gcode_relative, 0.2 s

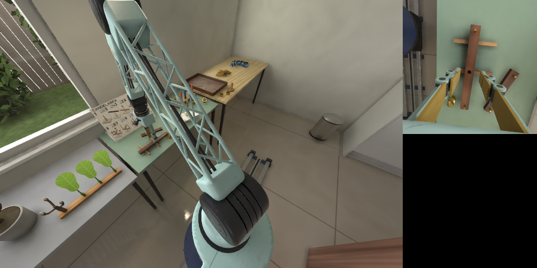R 763 -187 820, -1 0 -100, 100 -4 -1, 56. Base. Camera 28 146 1602, 42 -55 -73, -80 -60 0

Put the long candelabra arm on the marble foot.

G4 P0
